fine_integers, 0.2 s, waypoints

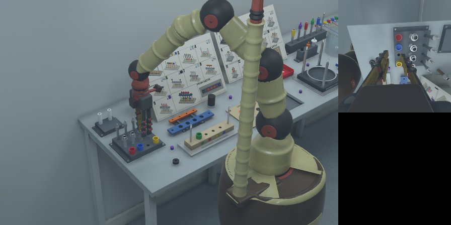R 489 266 142, -1 -1 -100, 100 4 -1, 35. Base. Camera -969 1108 1460, 67 -45 -59, -56 -83 -1
48880,26563,14209,21725,22666,-247,3495,0,0,0

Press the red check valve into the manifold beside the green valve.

50282,30441,11209,21748,22685,-96,3496,27,67,0
